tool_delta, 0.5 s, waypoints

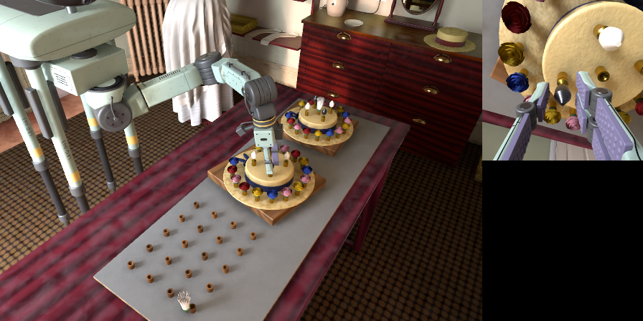R 96 694 839, 17 99 -3, 20 0 98, 31. Base. Camera 1639, 1 63 78, 100 -1 0

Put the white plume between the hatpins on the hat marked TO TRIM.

R501472453500500499500 B500500500
